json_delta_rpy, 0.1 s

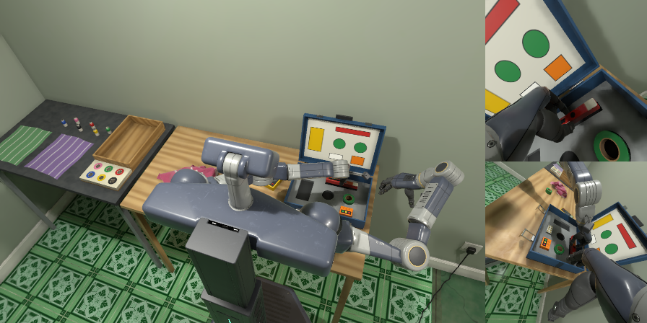R 450 -448 153, 0 0 -100, 28 96 0, 96, tips 15 -12 123, 21 106 124, 4 106 125, -13 107 122, -28 104 102. L 555 -233 53, 1 0 -100, -100 -2 -1, 6, tips 15 -33 124, 15 -62 125, 7 -45 63, -11 -43 56, -22 -42 51. Base. Camera -428 -274 1250, 59 32 -74, 37 -92 -10

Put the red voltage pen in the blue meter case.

{"left": {"position": {"x": -0.9, "y": -0.8, "z": -1.0}, "rotation": {"roll": 0.6, "pitch": -0.4, "yaw": 0.5}, "grip": 0.00}}
